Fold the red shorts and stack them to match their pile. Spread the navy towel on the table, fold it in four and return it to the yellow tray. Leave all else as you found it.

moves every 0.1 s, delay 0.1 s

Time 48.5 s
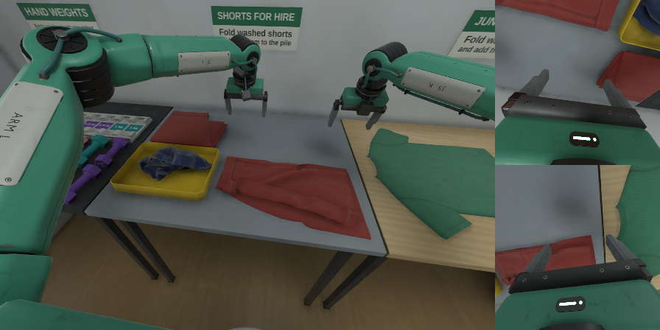C543 R584595399503597524599500486110e628542303 L502595418503597525401500514110e430530342 E509543

hold
R499500498500503500500 L498500498499497499500
R499500498500506501500 L497501497499493499500
R499501498499508501500 L497501497499491499500e505499500
R500502497499509501500 L497501496499491499500
R500503497499510501500 L496502496498490499500
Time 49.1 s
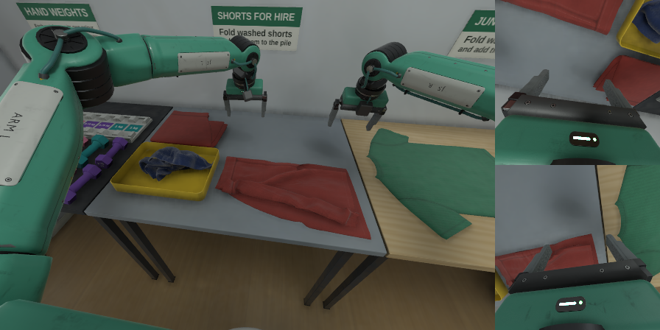C543 R584595399504597524598501481110e628541303 L501596417502597524400501507110e430530341 E509543

R500503497499511501497 L495503495498489499500
R499503497498512502500e495498503 L496504495498488498500
R499504496498513502500 L495504495498487498500
R499504496499514502500 L495505495498486498500
R500506495498514502497 L495506494498486499500
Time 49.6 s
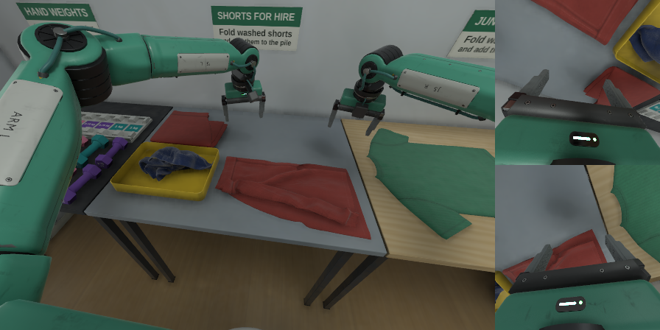C543 R584598397506598520591503459107e627541304 L499598415500598521401503484110e430530341 E509543

R500507495498515502500 L495507494498485499500
R500508495498516502500 L495508494497484498500
R499508495498516502500 L494509494497484498500
R499508495498517503500 L493509494497483498500
R499509495498518503500 L494509493498483498500
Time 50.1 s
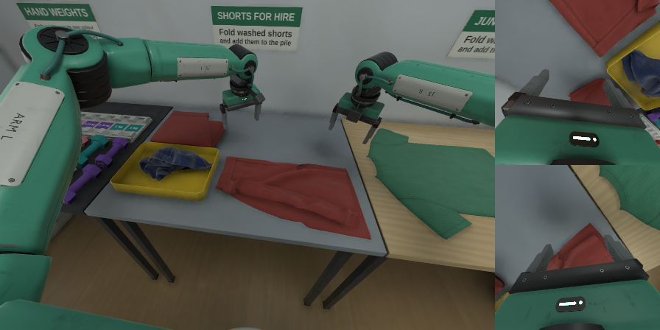C543 R585602395507599514576504435104e626542304 L496602413497599516410504457110e429531342 E509543

R500511495498518502496 L495510493498482498497
R499512494498518502500 L495511493497482498500e502504501
R499512494498518503495 L494512493497482498496e502505502
R499512494498518503500 L494512492497482498500e500506502
R500512494498518503500 L494513492497482498500e499507502
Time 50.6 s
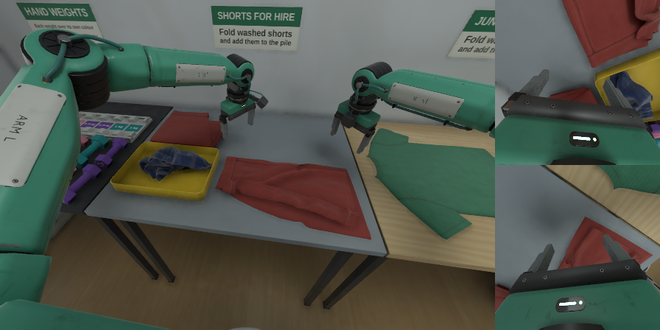C543 R584608393505599508549505413099e626545305 L494608409497599510429504429110e428532342 E509543

R499513494497518502500 L495513493497481497500e499508502
R499514494497518502497 L495514493497481497500
R499514494498518503500 L495514493497482498500
R500513494498518503500 L495514493497483498500
R500513494498517502500 L495513492498484498500
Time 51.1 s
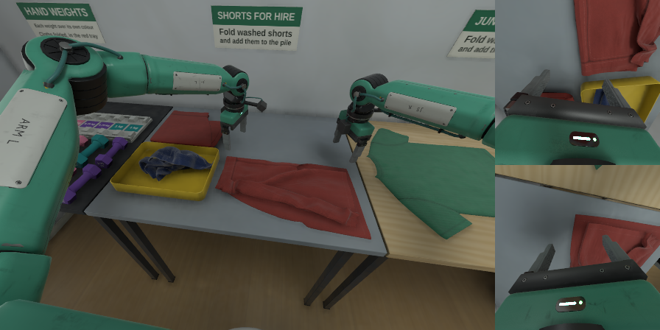C543 R584616390502600503517502402096e626548305 L491616406498600503458502409106e426534342 E509543

R499513494499515502497 L495513493498485499497
R499514494499511501500 L495514493499489499500
R501515494500507500500 L495516493500493499500
R501516494500505500500 L494516493500495500500
R500515495500505500497 L495516494500495500497
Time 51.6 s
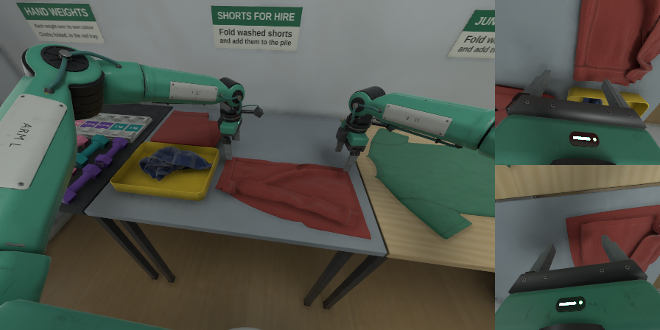C543 R585624388500600500493500400093e628552305 L489624403500600500480500402103e423537342 E509543

R500514496500504500500e498505502 L497514495500496500500
R500513497500503500500 L498513498500497500500
R500511499 L499511499
R499511499 L500511499e507507503
R499509499 L500509499
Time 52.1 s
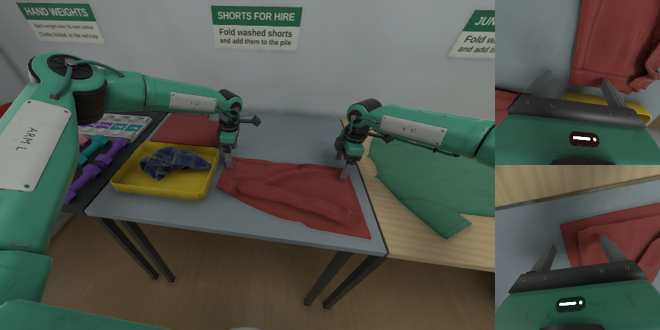C543 R585632386500600500487500401090e628555305 L487632401500600500486500401100e422541343 E509543

R500507499 L500507499
R500506499 L499506499
R499506499 L499506499
hold
R500500499
